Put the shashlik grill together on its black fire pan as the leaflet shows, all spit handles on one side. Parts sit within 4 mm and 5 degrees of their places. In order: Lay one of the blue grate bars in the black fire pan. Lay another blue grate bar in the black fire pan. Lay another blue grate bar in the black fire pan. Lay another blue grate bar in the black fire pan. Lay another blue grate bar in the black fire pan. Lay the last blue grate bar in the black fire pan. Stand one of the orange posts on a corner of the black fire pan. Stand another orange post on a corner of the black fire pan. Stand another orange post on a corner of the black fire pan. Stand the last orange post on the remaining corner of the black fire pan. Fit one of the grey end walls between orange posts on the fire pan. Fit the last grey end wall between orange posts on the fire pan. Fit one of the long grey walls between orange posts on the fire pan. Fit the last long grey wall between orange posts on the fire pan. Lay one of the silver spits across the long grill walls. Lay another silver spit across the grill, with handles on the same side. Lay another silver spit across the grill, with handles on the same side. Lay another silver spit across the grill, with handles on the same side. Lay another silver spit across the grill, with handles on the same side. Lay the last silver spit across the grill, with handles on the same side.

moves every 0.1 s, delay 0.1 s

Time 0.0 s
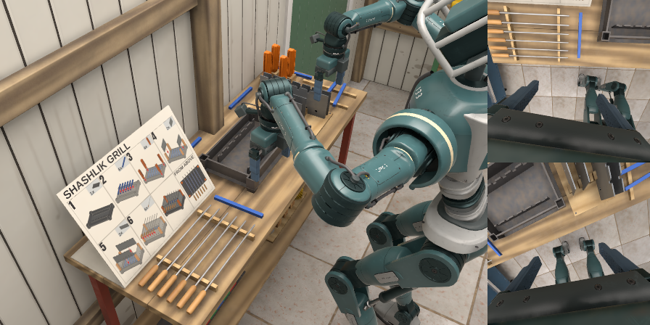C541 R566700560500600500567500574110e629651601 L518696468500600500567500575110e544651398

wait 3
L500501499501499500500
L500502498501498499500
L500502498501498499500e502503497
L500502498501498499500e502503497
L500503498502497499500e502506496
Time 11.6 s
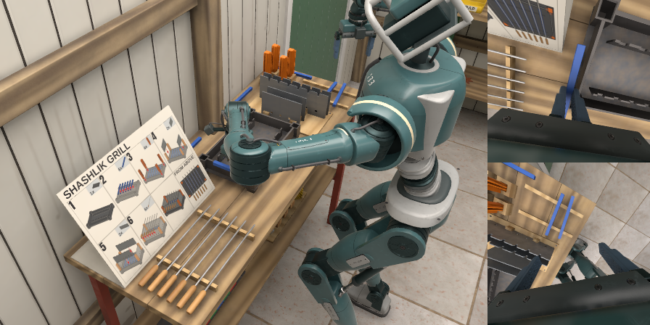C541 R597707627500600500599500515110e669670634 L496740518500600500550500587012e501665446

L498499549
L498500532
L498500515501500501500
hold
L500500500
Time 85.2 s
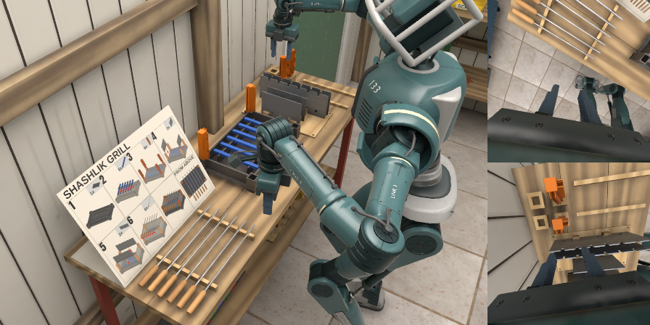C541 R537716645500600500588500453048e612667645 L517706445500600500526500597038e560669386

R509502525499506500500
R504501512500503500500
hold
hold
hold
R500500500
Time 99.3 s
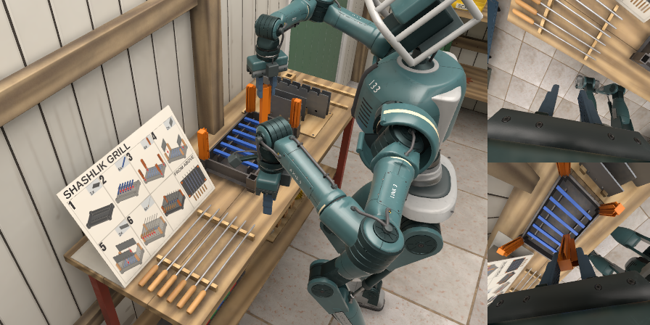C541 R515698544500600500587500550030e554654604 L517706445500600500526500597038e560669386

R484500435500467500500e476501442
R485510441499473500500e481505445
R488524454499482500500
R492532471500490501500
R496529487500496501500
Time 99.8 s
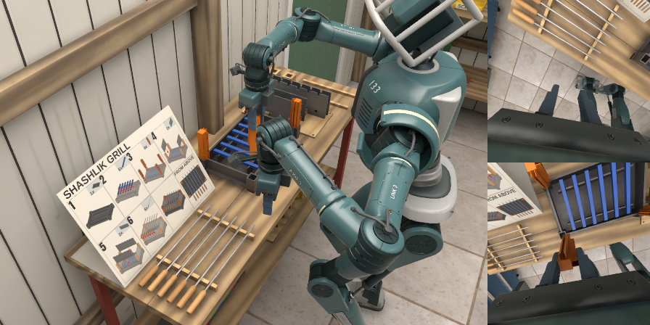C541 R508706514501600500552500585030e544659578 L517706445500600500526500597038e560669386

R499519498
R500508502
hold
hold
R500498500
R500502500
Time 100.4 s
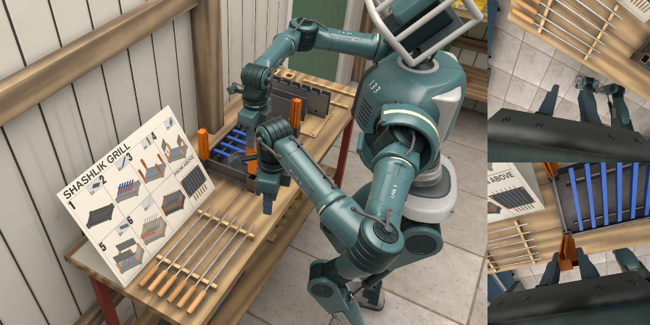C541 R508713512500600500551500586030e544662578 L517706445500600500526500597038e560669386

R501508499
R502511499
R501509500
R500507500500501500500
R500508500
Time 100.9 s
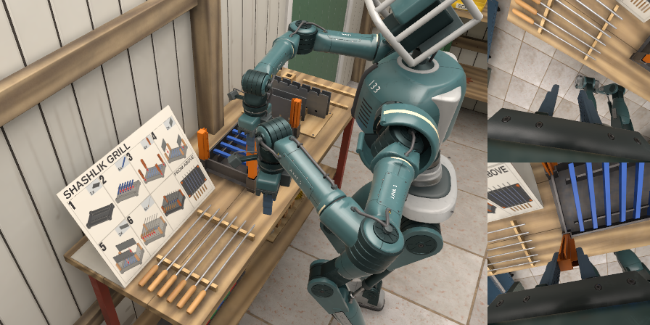C541 R508719512500600500551500586030e544664578 L517706445500600500526500597038e560669386

R500512500
R500517500
R500517500
R500512500
R500506500
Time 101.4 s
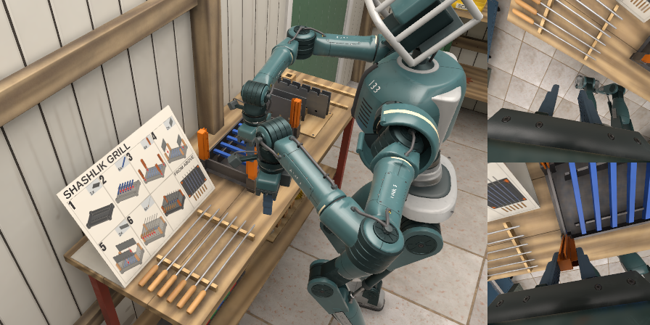C541 R508727512500600500551500586030e543669578 L517706445500600500526500597038e560669386

hold
hold
R500498500
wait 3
R500500500500500500510
R500500500500500500508
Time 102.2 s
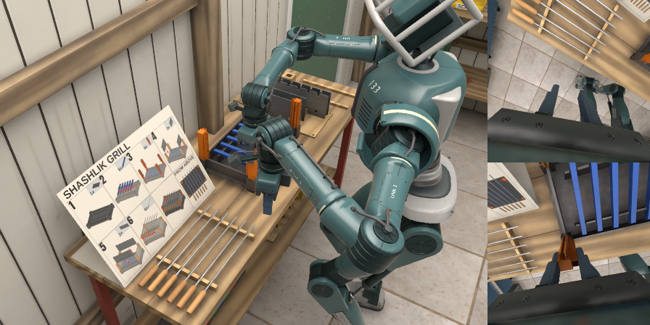C541 R508727512500600500551500586035e543669578 L517706445500600500526500597038e560669386

hold
hold
R500496500
R501485500
R502473505
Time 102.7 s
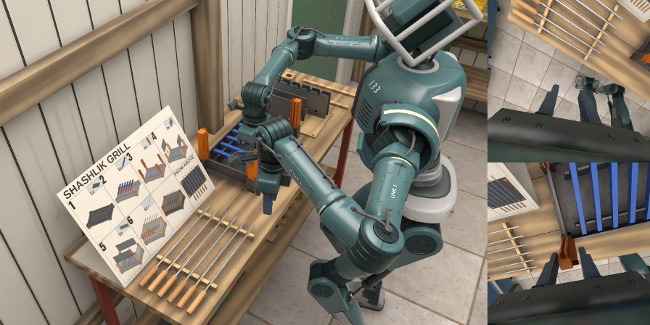C541 R508725512500600500551500586038e544668578 L517706445500600500526500597038e560669386

R505465515
R508467529
R513483545
R516500556
R518509559
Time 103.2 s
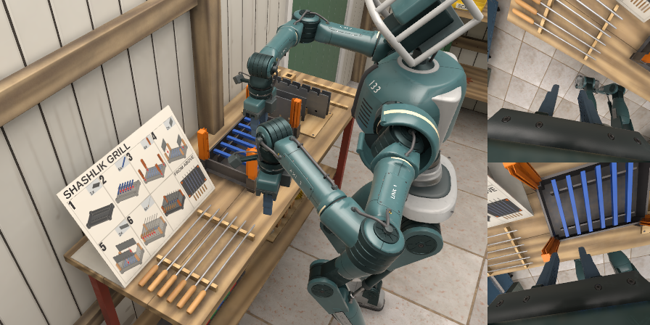C541 R513713531500600499552501586038e549662597 L517706445500600500526500597038e560669386

R518512559
R518512558
R517513559
R517513559
R518512558
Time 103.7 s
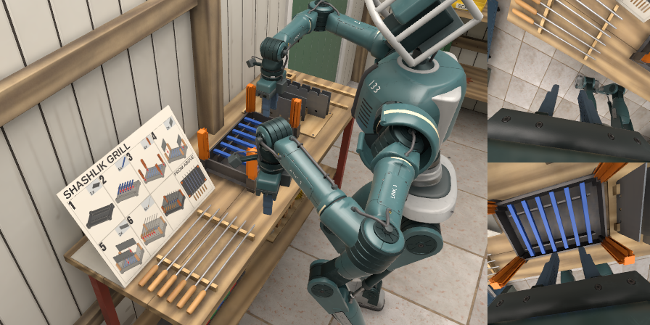C541 R523719563500600499551501586038e567667625 L517706445500600500526500597038e560669386

R518512558e544503534
R517512557
R516510554501500500500
R514509546
R510507534
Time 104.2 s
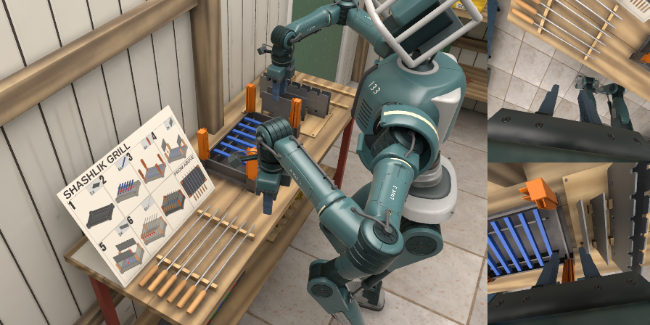C541 R532725593499600500551500586038e591670640 L517706445500600500526500597038e560670386

R506504521
R502502509
R500501502
R500500500
hold
R500504500500500500480
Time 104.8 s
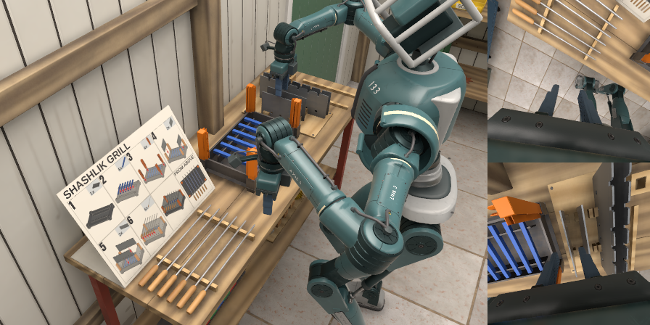C541 R534727599500600500551500586038e596671642 L517706445500600500526500597038e560670386

R501514500
R501522501
R501525500
R500523500
R500517500
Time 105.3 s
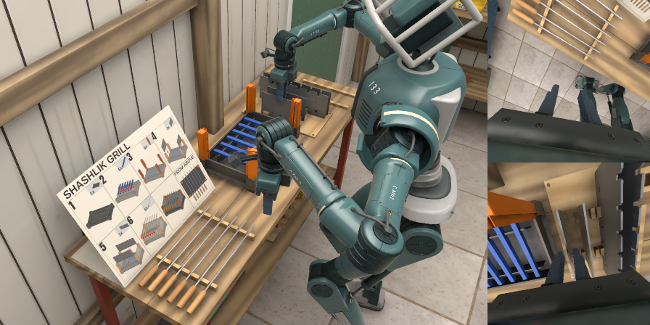C541 R534736599500600500551500586018e596675642 L517706445500600500526500597038e560670386

R500511500
hold
hold
hold
R500500500500500499482
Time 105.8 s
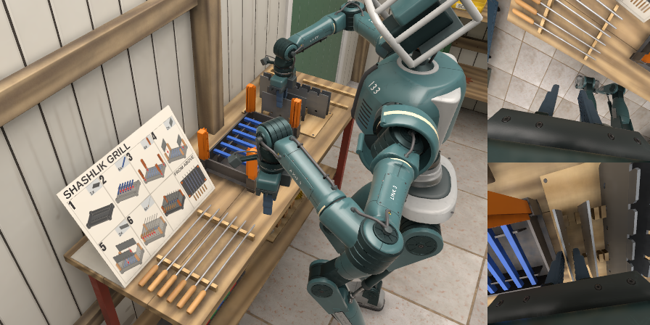C541 R534740599500600500551500586018e595676642 L517706445500600500526500597038e560670386

R500500500
hold
hold
R500495500
R500483500e500491500
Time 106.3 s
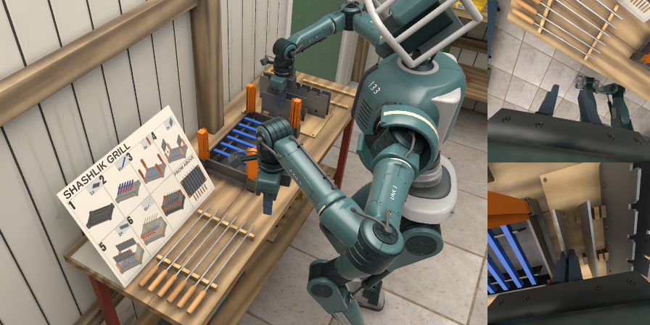C541 R534740599501600500551499586003e595675642 L517706445500600500526500597038e560670386

R500469500e501485501
R500455500
R500447500
R500444500
R499445497
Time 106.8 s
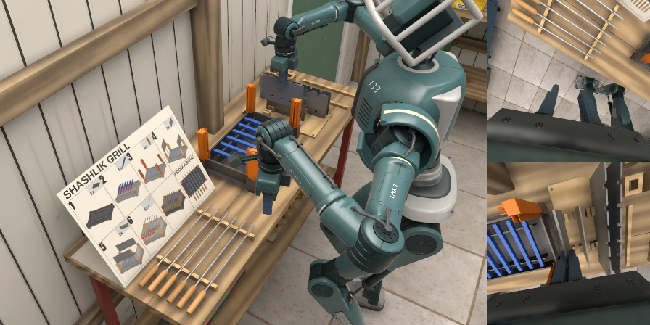C541 R534716599501600500551499586003e596667642 L517706445500600500526500597038e560669386

R495447492
R488454481
R479469465e465480481
R472484453e457483474
R468495448500499501500e453490468
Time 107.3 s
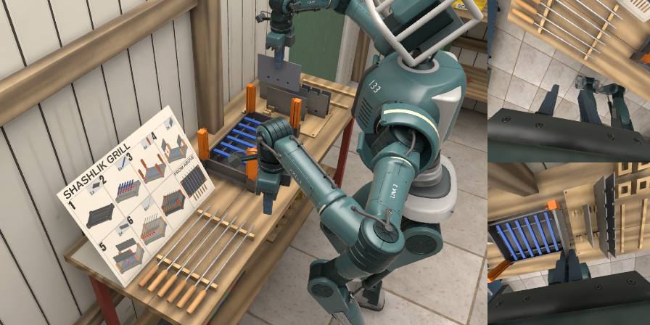C541 R526696585501600500551499586003e580657633 L517706445500600500526500597038e560669386

R467500447e455492464
R467502446
R467502446
R467502446
R467502446
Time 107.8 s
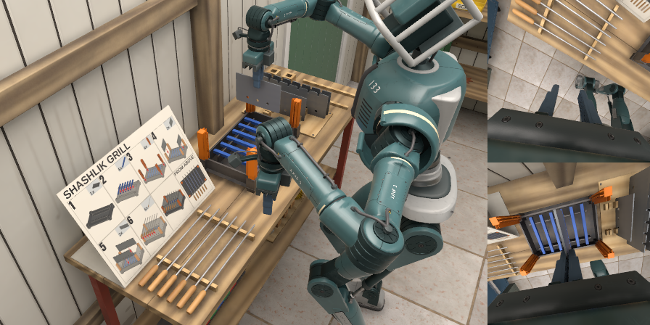C541 R508697555501600500551499586003e557654610 L517706445500600500526500597038e560669386

R467502446
R468502447
R470503450
R474502457
R480501469
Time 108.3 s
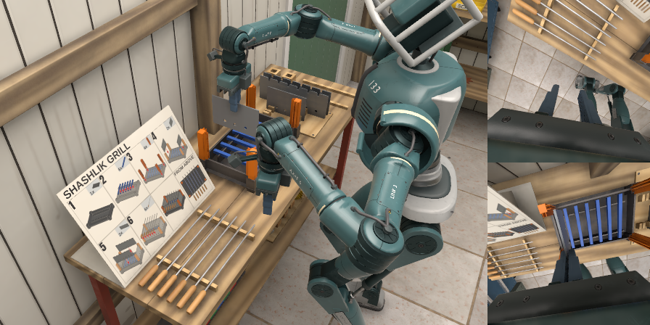C541 R491698527501600500551499586003e545654578 L517706445500600500526500597038e560669386

R487501482
R494500493
hold
hold
R499504502
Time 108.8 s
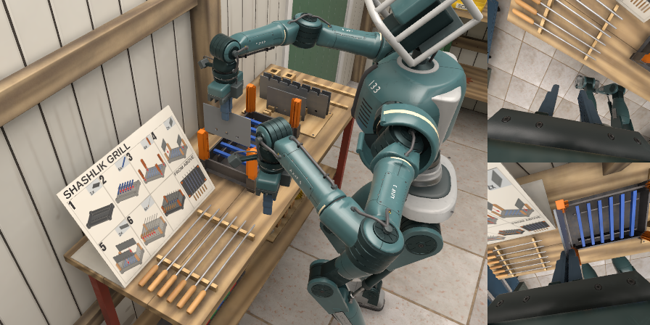C541 R488698522500600500551500586003e545655570 L517706445500600500526500597038e560669386

R499509502499500500500
R500510502
R500508501
R500511500
R500516500
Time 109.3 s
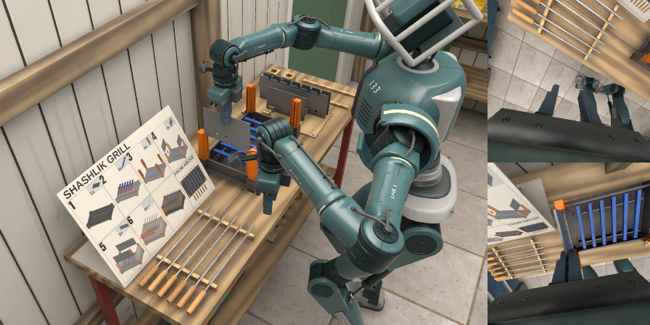C541 R488704522500600499551501586003e544658572 L517706445500600500526500597038e560669386

R500522500
R500527500
R500530500
R500529501
R501526500
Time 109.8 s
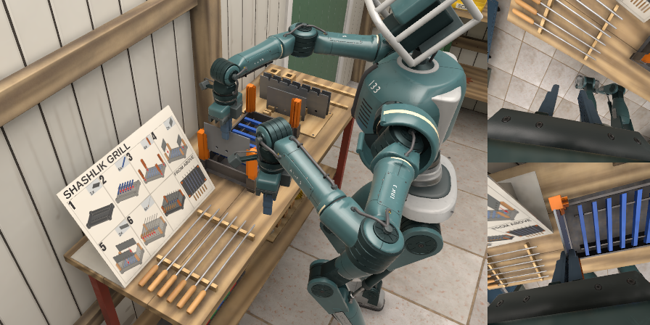C541 R488719523500600499551501586003e543665574 L517706445500600500526500597038e560669386

R501523500
R500517500
R500510500
R500504500
hold
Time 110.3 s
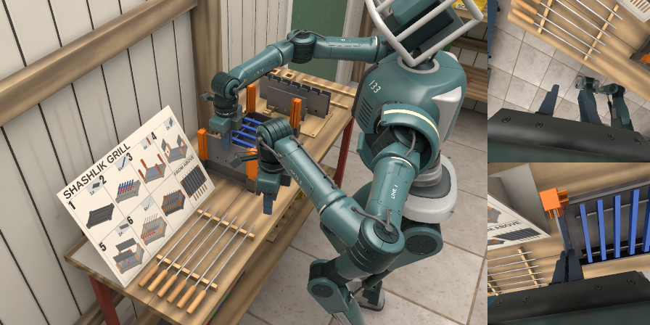C541 R488727522500600499550501586003e543669574 L517706445500600500526500597038e560669386

hold
R500499500
hold
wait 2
R500500500500500500535
hold
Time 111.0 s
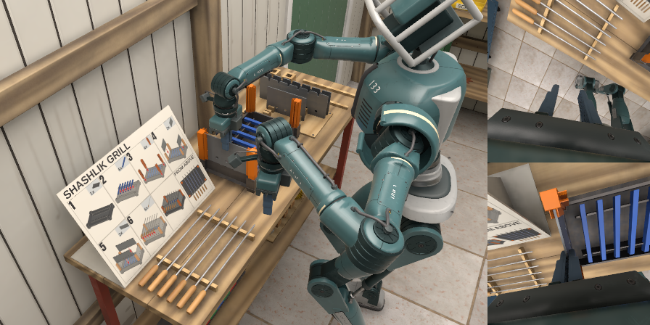C541 R488727522500600499551501586003e543669574 L517706445500600500526500597038e560669386

hold
hold
hold
hold
hold
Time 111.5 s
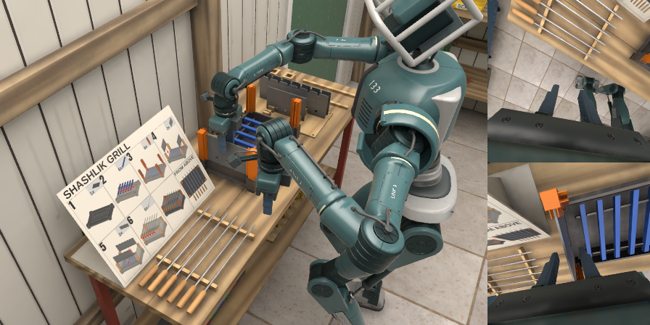C541 R488727522500600499551501586038e543669574 L517706445500600500526500597038e560669386

hold
R500497501
R501487502
R506477509
R515472523
R523476538
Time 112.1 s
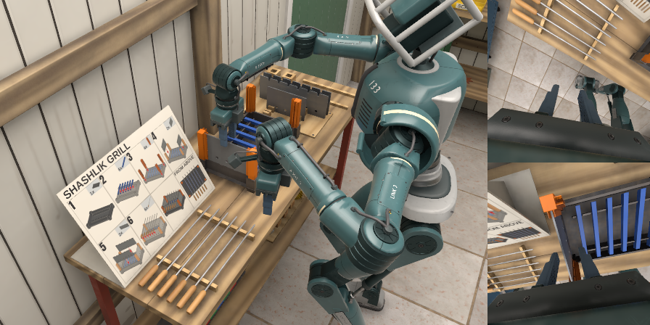C541 R491718527500600500551501586038e544664581 L517706445500600500526500597038e560669386

R529490549
R533503554
R534508556
R534509556501500499500
R535509556
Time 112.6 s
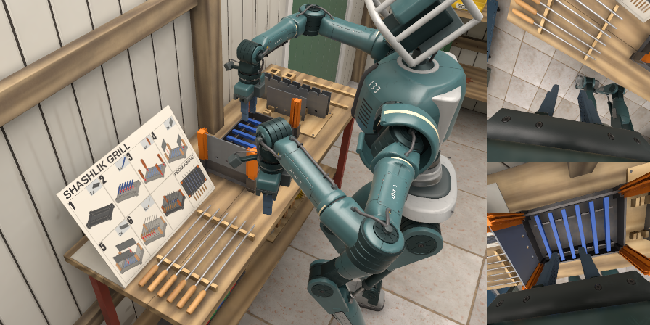C541 R508718556499600500551501586038e558664613 L517706445500600500526500597038e560669386

R535509556
R534509556
R534510556e550502539
R534509555
R533508554
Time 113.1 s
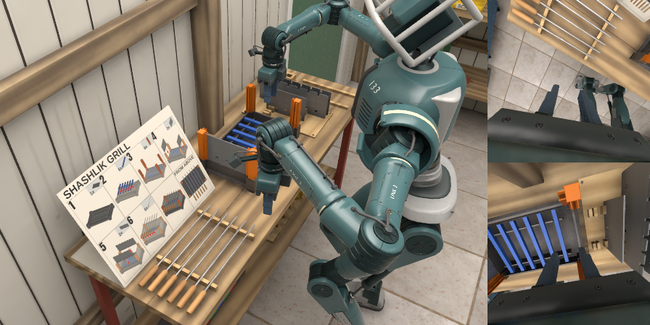C541 R527722587500600500551500586038e584667636 L517706445500600500526500597038e560670386

R532509551501501499500
R527510544
R519511531
R511509518500500500500
R504505507
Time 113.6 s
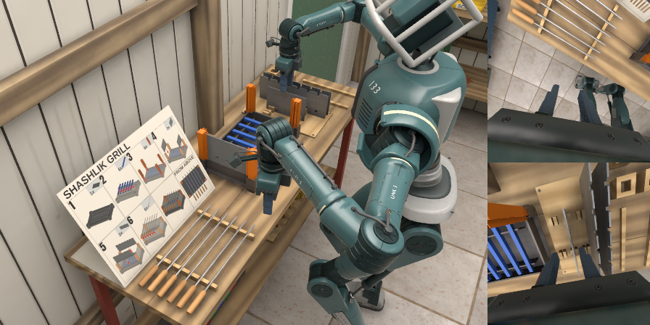C541 R539728607500600500551500586038e605670644 L517706445500600500526500597038e560669386

hold
hold
R500500500
R500504500500500500480
R499513500
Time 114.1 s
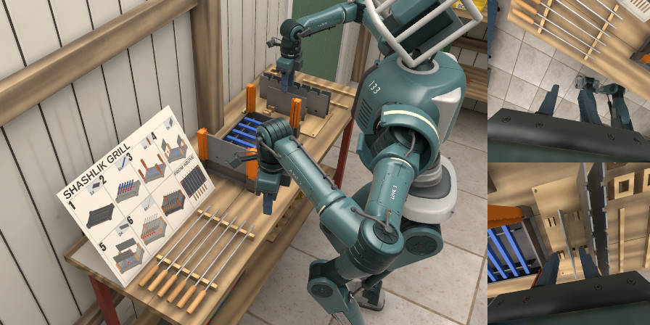C541 R540729608500600500551500586037e605670644 L517706445500600500526500597038e560669386

R499520500
R500522500
R500520500
R500516500
R500510500
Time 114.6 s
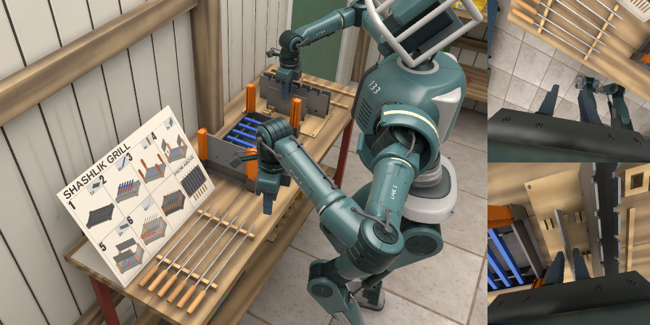C541 R539739608500600500551500586018e604674644 L517706445500600500526500597038e560669386

hold
hold
hold
R500500500500500500482
hold
hold
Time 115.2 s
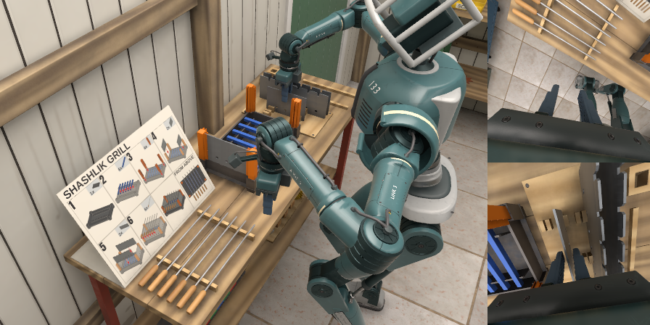C541 R539740607500600500551500586010e604674644 L517706445500600500526500597038e560669386

hold
R500496500
R500485500e500493500
R499470500e501488501
R500457500e502486500
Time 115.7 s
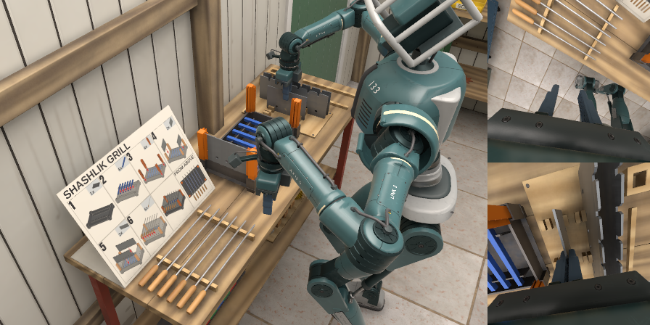C541 R539736608500600500551500586003e605672644 L517706445500600500526500597038e560669386

R500451499e500484499
R498448497
R494449491
R487454481
R480462471
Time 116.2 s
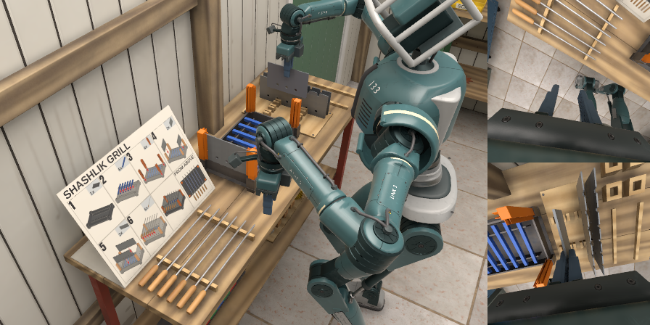C541 R537709605500600500551500586003e600663642 L517706445500600500526500597038e560669386

R475473464
R476484464
R482491473500499500500
R489494483
R495497492
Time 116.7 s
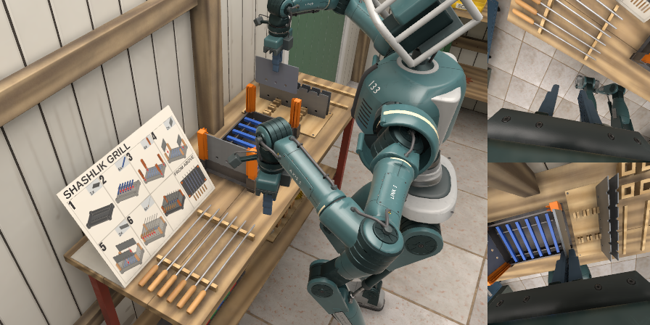C541 R526699588501600500550499586003e583658634 L517706445500600500526500597038e560669386

hold
R500499501
hold
R500501500
R501506500500500501500
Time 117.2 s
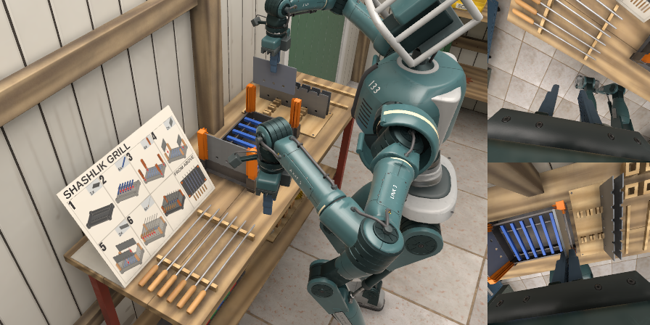C541 R525699587500600500551500586003e582658634 L517706445500600500526500597038e560669386

R502510501
R502510501
R500510500e501501501
R500512500
R500516500
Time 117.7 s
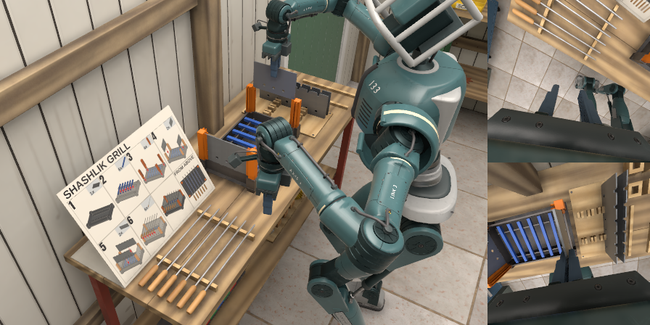C541 R526704587499600500550500586003e583660635 L517706445500600500526500597038e560669386

R500524500
R500529500
R501530499
R501529499
R500527500
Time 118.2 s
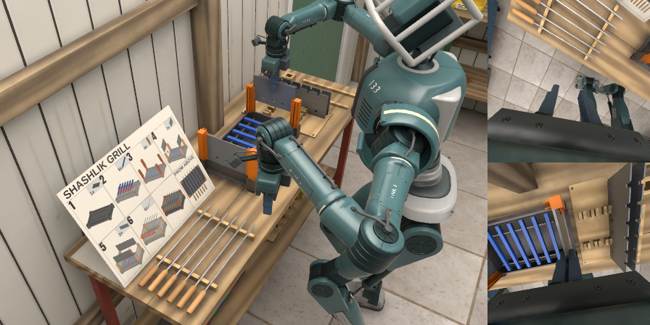C541 R526719587500600500550500586003e583667636 L517706445500600500526500597038e560669386

R500522500
R500515500
R500508499
hold
hold
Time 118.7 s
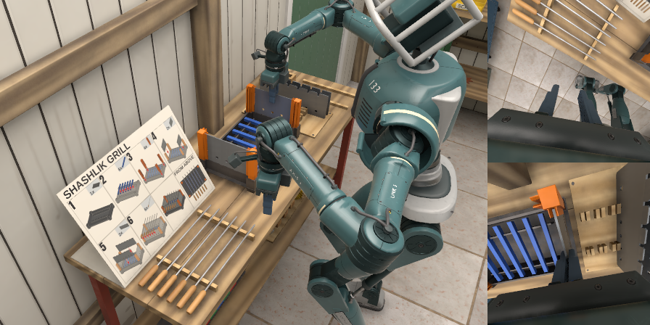C541 R526728587500600500550500586003e583670636 L517706445500600500526500597038e560669386

R500499500
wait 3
R500499500500500500535
R500500500
hold
hold
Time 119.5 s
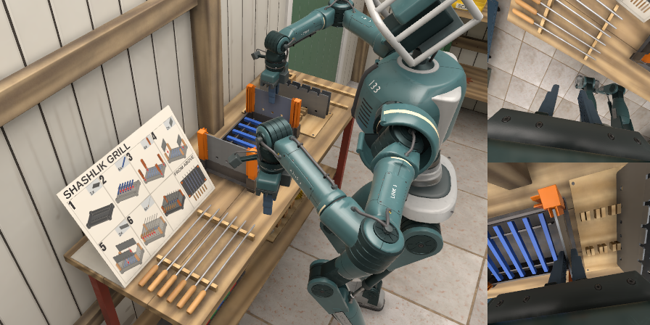C541 R526728587500600500550500586020e583670636 L517706445500600500526500597038e560669386

hold
hold
hold
R500493500
R500483500
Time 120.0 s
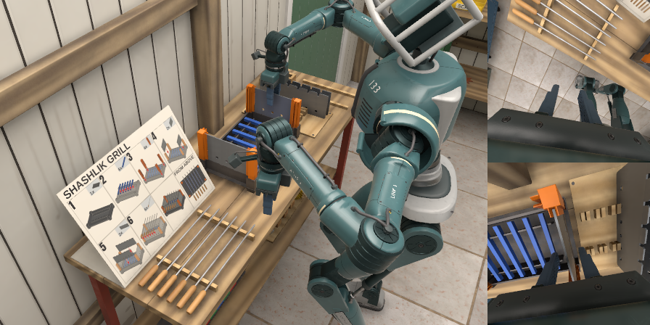C541 R526728587500600500550500586038e583669636 L517706445500600500526500597038e560669386

R504472506
R510465515
R519472529
R527487543500501500500
R532498550
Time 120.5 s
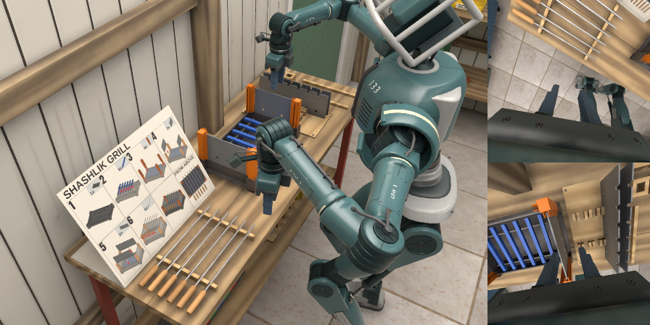C541 R532714596499600500551500586038e596666642 L517706445500600500526500597038e560669386

R534501552
R528511542500500499500
R518526529
R509532516
R504527506
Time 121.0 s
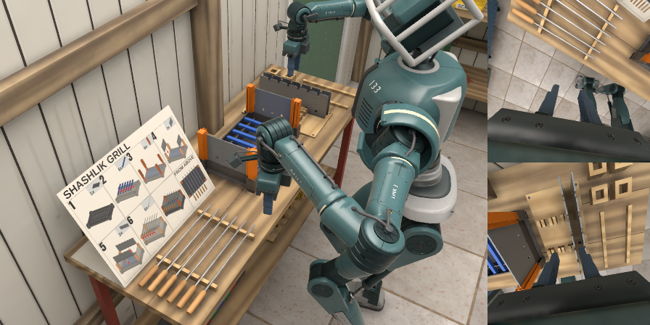C541 R546721619500600500551500586038e617670646 L517706445500600500526500597038e560669386

R501516501
R500507500
hold
hold
R500501499500500500475
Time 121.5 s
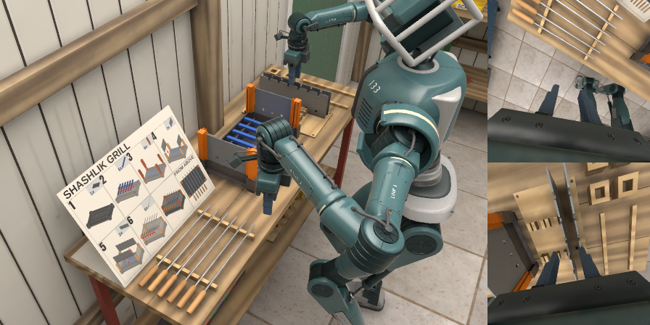C541 R547727619500600500551500586038e617671646 L517706445500600500526500597038e560669386

R499510499e498499501
R498520499e497501501
R498523500e497503500
R500522500
R500518500
